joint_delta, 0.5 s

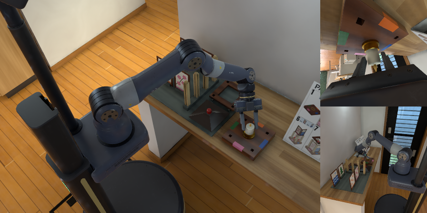R joints 22 78 49 -44 75 -53, 519 -345 85, -45 -55 -70, 78 -63 -1, 45. Torso joints 542. Base. Camera -236 -778 1298, 36 52 -78, 73 -67 -11

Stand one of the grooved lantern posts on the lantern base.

R499473516502509492508 B500500500
